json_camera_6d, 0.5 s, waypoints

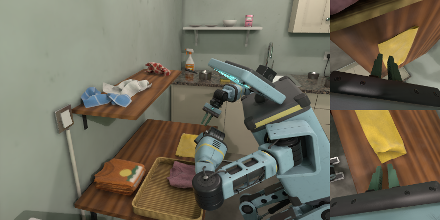R 248 85 1439, -52 85 -5, -84 -50 23, 14. L 183 212 1191, -18 45 87, -70 -68 21, 14. Base. Camera 1491, -1 -93 -37
{"right": {"position": [0.248, 0.085, 1.439], "rotation": [-0.169, -0.161, -0.972, -0.838, -0.497, 0.228], "gripper": 0.014}, "left": {"position": [0.183, 0.212, 1.191], "rotation": [-0.694, 0.571, -0.439, -0.697, -0.685, 0.212], "gripper": 0.014}, "base": [0.000, 0.000, 0.000]}

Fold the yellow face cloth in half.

{"right": {"position": [0.248, 0.085, 1.439], "rotation": [-0.171, -0.164, -0.972, -0.838, -0.495, 0.231], "gripper": 0.014}, "left": {"position": [0.183, 0.207, 1.189], "rotation": [-0.706, 0.557, -0.437, -0.688, -0.688, 0.234], "gripper": 0.040}, "base": [0.000, 0.001, 0.000]}
